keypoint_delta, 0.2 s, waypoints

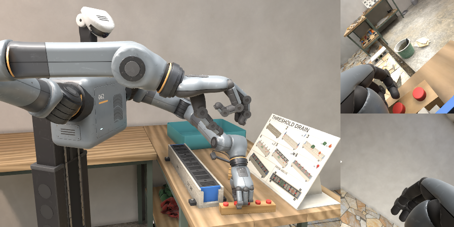R 117 139 551, 49 87 7, 86 -50 11, 31, tips 17 23 124, 26 71 124, 6 70 124, -13 40 66. L 245 537 922, 0 100 -3, -10 3 99, 16, tips 17 -24 108, 26 -69 109, 6 -44 75, -13 -40 67. Base. Camera 565, 0 21 98, 100 0 0

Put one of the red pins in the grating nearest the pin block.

R500500500t500500500i499499500m500500500r500500500 L500500500501500493500501506t500495500i500505500m500500500r500500500 B500500500
